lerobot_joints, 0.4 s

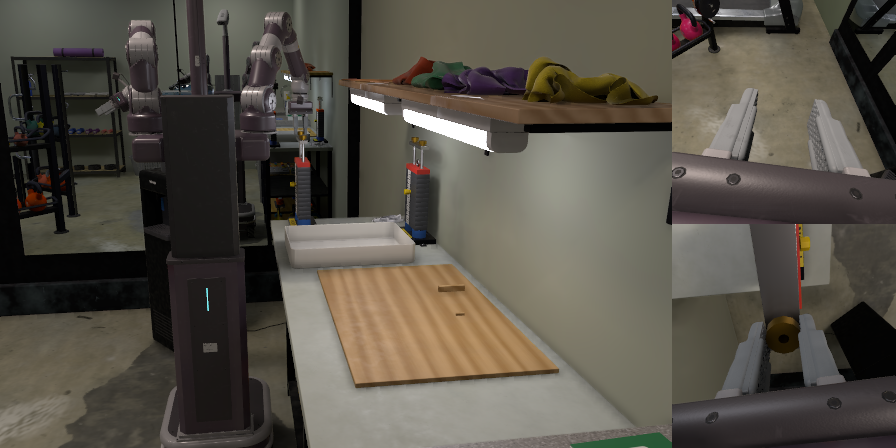R joints 27 27 3 110 0 41 -33, 401 -364 394, -1 1 -100, -10 99 1, 29. L joints 7 -1 55 85 95 -55 130, 460 421 477, 23 85 -48, 96 -27 -2, 46. Torso joints 966. Base. Camera -2050 -156 662, 96 -14 -26, -14 -99 0
{"right_j1.pos": 27.3, "right_j2.pos": 27.0, "right_j3.pos": 2.8, "right_j4.pos": 109.5, "right_j5.pos": 0.3, "right_j6.pos": 41.1, "right_j7.pos": -33.3, "right_grip.pos": 31, "left_j1.pos": 7.3, "left_j2.pos": -1.3, "left_j3.pos": 54.7, "left_j4.pos": 85.0, "left_j5.pos": 94.8, "left_j6.pos": -54.5, "left_j7.pos": 130.1, "left_grip.pos": 49, "t1.pos": 965.7, "forward.pos": 0.0, "left.pos": 0.0, "turn_left.pos": 0.0}

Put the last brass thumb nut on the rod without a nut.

{"right_j1.pos": 27.1, "right_j2.pos": 26.8, "right_j3.pos": 3.8, "right_j4.pos": 108.7, "right_j5.pos": -0.2, "right_j6.pos": 41.4, "right_j7.pos": 19.6, "right_grip.pos": 25, "left_j1.pos": 7.3, "left_j2.pos": -1.3, "left_j3.pos": 54.7, "left_j4.pos": 84.9, "left_j5.pos": 94.8, "left_j6.pos": -54.5, "left_j7.pos": 130.1, "left_grip.pos": 49, "t1.pos": 965.6, "forward.pos": 0.0, "left.pos": 0.0, "turn_left.pos": 0.0}
